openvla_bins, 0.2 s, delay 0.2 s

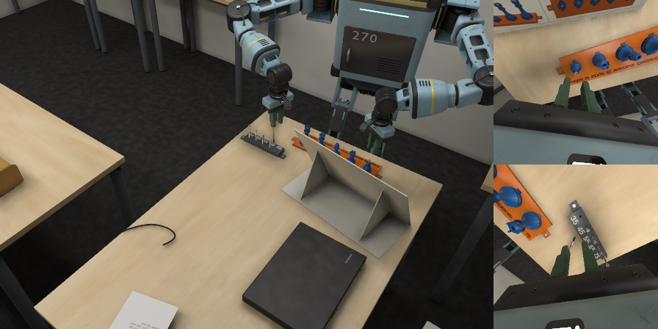R 116 -166 1670, 0 73 69, -83 39 -41, 24. L 459 -61 1567, -1 72 69, -39 -64 66, 21. Base. Camera 1898, 0 -73 -69

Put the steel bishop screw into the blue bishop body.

118 139 137 129 134 132 55 128 128 128 128 128 128 49 128 128 128
